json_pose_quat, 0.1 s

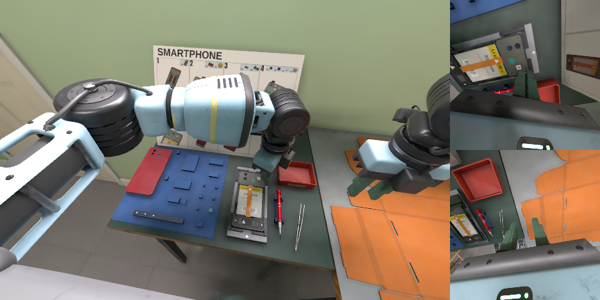R 436 -242 118, 0 0 -100, -1 -100 0, 30. L 508 -59 30, 0 0 -100, 88 -47 0, 3. Base. Head 9 49. Camera 222 12 442, 65 10 -75, 15 -99 0
{"right": {"position": [0.436, -0.242, 0.118], "rotation": [0.001, -1.000, 0.007, -0.002], "gripper": 0.030}, "left": {"position": [0.508, -0.059, 0.030], "rotation": [0.001, -0.856, -0.516, -0.001], "gripper": 0.003}, "base": [0.000, 0.000, 0.000], "head": [0.152, 0.849]}

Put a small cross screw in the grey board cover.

{"left": {"gripper": 0.012}}
